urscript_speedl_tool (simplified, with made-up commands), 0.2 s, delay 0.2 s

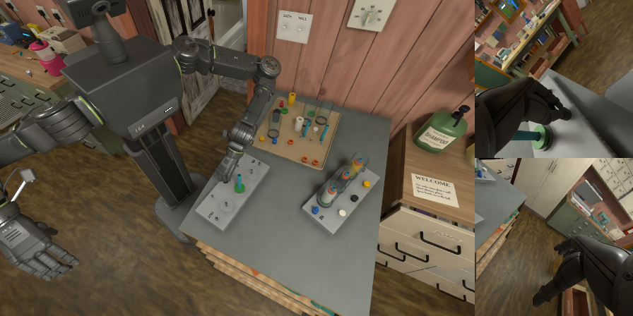R -402 477 110, 0 100 0, 75 0 -67, 81, tips 13 -10 103, 18 89 104, 3 90 105, -11 90 102, -24 88 86. L -79 721 425, 0 100 0, 67 0 75, 0, tips 13 -32 104, 20 -43 106, 5 -43 105, -8 -34 55, -18 -32 50. Base. Camera 1651, -3 81 58, 100 4 0

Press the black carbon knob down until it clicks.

right: speedl(in_tool([0.000, 0.000, 0.000, 0.00, 0.00, 0.00]), a=5)
right: rq_move(0)
right: set_thumb([0.000, 0.000, 0.000])
right: set_index([0.000, 0.000, 0.000])
right: set_middle([0.000, 0.000, 0.000])
right: set_ring([0.000, 0.000, 0.000])
right: set_little([0.000, 0.000, 0.000])
left: speedl(in_tool([-0.001, 0.000, 0.037, 0.00, 0.00, 0.00]), a=5)
left: rq_move(254)
left: set_thumb([0.005, -0.018, -0.014])
left: set_index([-0.004, 0.019, -0.008])
left: set_middle([0.000, 0.020, -0.008])
left: set_ring([0.000, 0.000, -0.005])
left: set_little([0.004, -0.005, -0.005])
set_base([0.000, 0.000, 0.00])
